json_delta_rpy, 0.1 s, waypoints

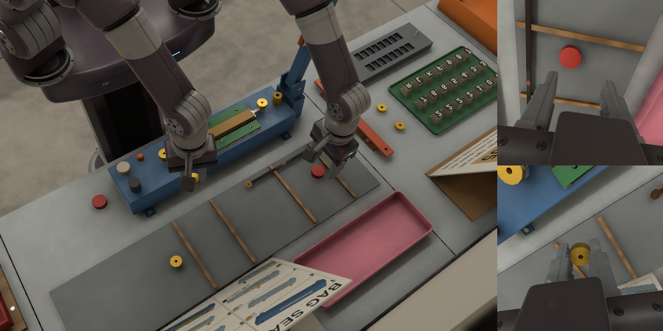R 432 -41 120, 0 -1 -100, 38 92 -1, 23. L 539 239 78, -1 0 -100, 100 1 -1, 52. Base. Camera 868 -244 973, -40 32 -86, 56 83 5

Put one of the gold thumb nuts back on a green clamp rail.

{"right": {"position": {"x": -61.6, "y": 98.9, "z": 0.8}, "rotation": {"roll": 0.5, "pitch": 0.2, "yaw": 33.9}, "grip": 0.01}, "left": {"position": {"x": -0.1, "y": -0.1, "z": 0.4}, "rotation": {"roll": 0.4, "pitch": -0.1, "yaw": 0.1}}, "base": {"forward": -0.2, "left": 0.1, "turn_left": 0.0}}
